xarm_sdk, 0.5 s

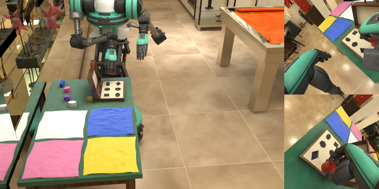R 425 119 911, 2 -14 -99, 97 25 -2, 31, tips 15 25 124, 21 69 125, 4 71 125, -12 65 122, -28 67 110. L 363 300 1006, 0 0 -100, -100 0 0, 96, tips 15 12 123, 21 -106 124, 4 -106 125, -13 -107 122, -28 -104 102. Base. Camera 2133 555 1806, -84 -11 -53, -13 99 0
right.set_servo_cartesian([424.9, 119.0, 910.9, -179.1, 8.4, 104.8])
right.set_gripper_position(271)
right.move_thumb(14.9, 24.5, 124.5)
right.move_index(20.9, 69.4, 125.4)
right.move_middle(4.0, 70.9, 125.5)
right.move_ring(-12.1, 64.5, 121.6)
right.move_little(-28.0, 66.8, 109.6)
left.set_servo_cartesian([363.5, 299.6, 1006.1, 180.0, 0.0, -90.0])
left.set_gripper_position(850)
left.move_thumb(15.0, 12.0, 123.1)
left.move_index(21.1, -105.7, 124.2)
left.move_middle(4.0, -106.2, 125.3)
left.move_ring(-12.6, -106.9, 121.5)
left.move_little(-28.2, -104.4, 102.2)
base.move(0.0, 0.0, 0.0)

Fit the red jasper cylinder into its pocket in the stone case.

right.set_servo_cartesian([520.8, 120.4, 889.9, -179.5, 8.0, 105.2])
right.set_gripper_position(136)
right.move_thumb(14.9, 30.6, 123.5)
right.move_index(20.9, 65.4, 124.4)
right.move_middle(4.1, 68.5, 125.1)
right.move_ring(-12.1, 64.5, 121.7)
right.move_little(-27.8, 67.5, 109.6)
left.set_servo_cartesian([363.3, 299.5, 1006.5, 180.0, 0.0, -90.0])
